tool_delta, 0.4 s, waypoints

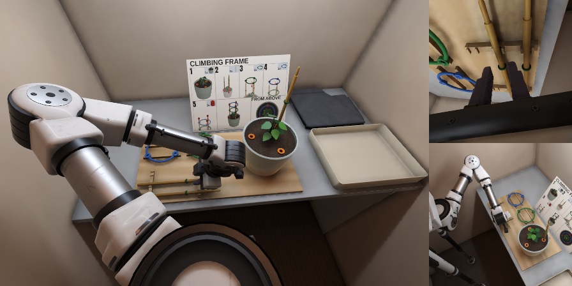R -60 595 323, -47 86 19, 9 26 -96, 25. Camera 1463, 0 78 62, 100 0 0

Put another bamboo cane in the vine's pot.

R500500540499500501500
